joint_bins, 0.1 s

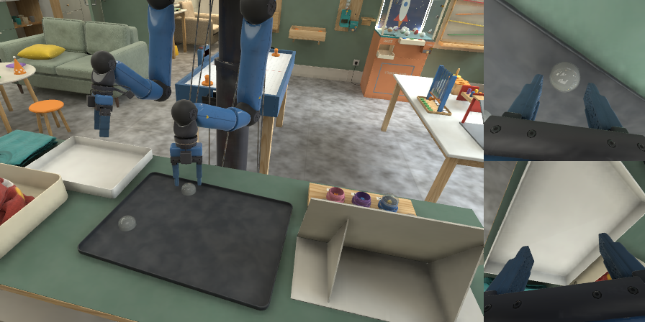R joints -10 5 125 0 -112 35, 478 -145 134, 31 5 -95, 39 90 18, 94. L joints -6 -2 117 -7 -108 43, 436 206 45, 13 11 -99, -64 77 0, 60. Torso joints 665. Base. Camera 994 745 625, -71 -44 -55, -55 84 4

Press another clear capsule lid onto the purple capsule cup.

128 128 128 128 128 128 255 128 127 125 128 131 128 162 128 128 128 128
